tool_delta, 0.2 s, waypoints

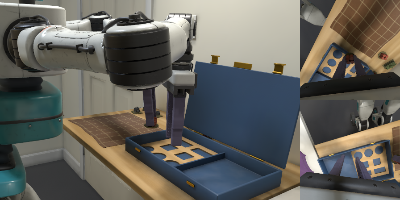R 66 257 706, 0 100 0, -16 0 99, 44. L 14 283 917, 11 99 -3, 21 0 98, 28. Base. Camera 364, 1 23 97, 100 -3 0

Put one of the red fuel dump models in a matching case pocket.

L501456502502499515472 B500500500
